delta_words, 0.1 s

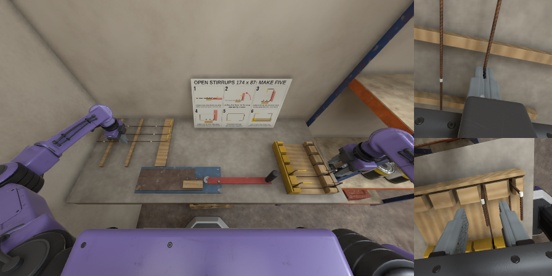R 553 557 233, 0 100 0, 0 0 -100, 46. L -455 633 424, 0 100 0, 1 0 -100, 3. Base. Head 0 55. Camera 681, 0 82 57, 100 0 0

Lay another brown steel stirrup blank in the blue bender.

R left 54 up 23 near 5 tipaway 0 L right 46 up 21 near 34 tipaway 0 close 3 B500500500 E500499
